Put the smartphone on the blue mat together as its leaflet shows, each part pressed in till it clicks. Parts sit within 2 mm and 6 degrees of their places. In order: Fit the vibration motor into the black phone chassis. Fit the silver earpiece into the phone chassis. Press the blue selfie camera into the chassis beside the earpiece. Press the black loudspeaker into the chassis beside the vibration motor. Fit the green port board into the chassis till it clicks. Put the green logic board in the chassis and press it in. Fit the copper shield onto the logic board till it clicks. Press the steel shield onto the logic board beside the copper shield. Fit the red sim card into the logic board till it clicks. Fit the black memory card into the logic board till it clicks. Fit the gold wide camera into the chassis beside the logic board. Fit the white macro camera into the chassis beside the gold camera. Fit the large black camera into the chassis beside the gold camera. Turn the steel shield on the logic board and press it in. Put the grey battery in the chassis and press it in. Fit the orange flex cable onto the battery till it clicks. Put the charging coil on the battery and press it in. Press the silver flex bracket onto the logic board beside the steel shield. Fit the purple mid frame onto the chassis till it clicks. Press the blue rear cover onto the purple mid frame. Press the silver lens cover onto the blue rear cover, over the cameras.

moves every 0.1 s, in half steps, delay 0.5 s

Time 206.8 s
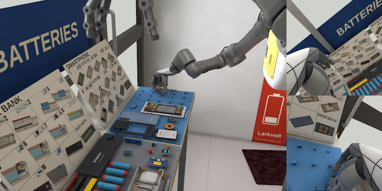C525 R518650571485598490426496567006t517534622i518567624m507547580r489543571e621612604 L490530385500600500596500473104t509510633i525388635m506387635r489387631e569533334

Rt501505500i500495500
Rt501505500i500495500
Rt501505500i500495500
Rt500502499i500497498
Rt500504498i501496497m500500497r500501498
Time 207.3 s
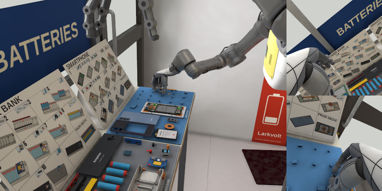C525 R518650571485598490426495567001t518538622i519563624m507547580r489543571e621612604 L490530385500600500596500473104t509510633i525388635m506387635r489387631e569533334

Rr500500497
Rt500503498i500497498m500500496r500500497
R502498501i500498499m500500497r500500497
R502496501t500504498m500500497
